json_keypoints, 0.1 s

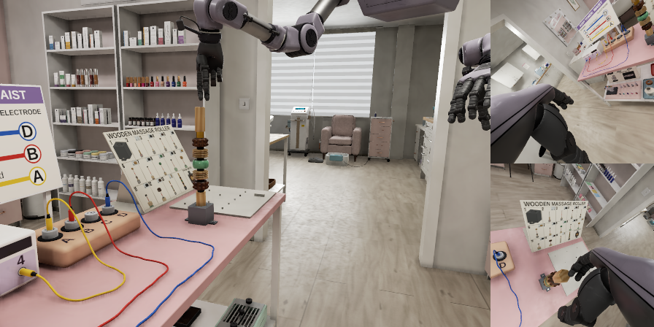R 592 -276 1160, 18 30 -94, -46 -81 -35, 55, tips 14 12 124, 24 81 126, 5 83 125, -11 40 63, -27 39 56. L 292 316 1098, 20 14 -97, -97 19 -17, 96, tips 15 12 123, 26 -105 124, 5 -106 125, -16 -106 122, -40 -102 103. Base. Camera 1165 587 1141, -63 -75 -18, -77 64 1
{"right": {"points": [570.5, -311.8, 1272.0, 609.2, -245.2, 1172.7, 574.4, -306.0, 1146.5], "thumb": [13.7, 12.1, 124.2], "index": [23.6, 81.2, 125.6], "middle": [5.0, 82.6, 125.5], "ring": [-11.4, 40.0, 63.0], "little": [-27.4, 38.9, 55.9]}, "left": {"points": [267.9, 298.4, 1213.9, 236.3, 327.0, 1087.6, 348.3, 304.4, 1107.8], "thumb": [15.0, 12.0, 123.1], "index": [25.9, -105.4, 124.4], "middle": [5.0, -106.2, 125.3], "ring": [-16.1, -106.3, 121.7], "little": [-39.7, -102.0, 103.2]}, "base": [0.0, 0.0, 0.000]}

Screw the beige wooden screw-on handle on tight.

{"right": {"points": [569.0, -262.2, 1273.6, 609.7, -192.5, 1176.2, 572.5, -257.9, 1147.2], "thumb": [15.2, 9.2, 123.9], "index": [24.0, 84.0, 125.6], "middle": [5.0, 84.6, 125.5], "ring": [-11.4, 40.0, 66.0], "little": [-27.6, 38.5, 58.0]}, "left": {"points": [267.6, 298.6, 1214.2, 236.0, 327.1, 1087.9, 348.0, 304.6, 1108.0]}, "base": [0.2, 0.0, 0.000]}
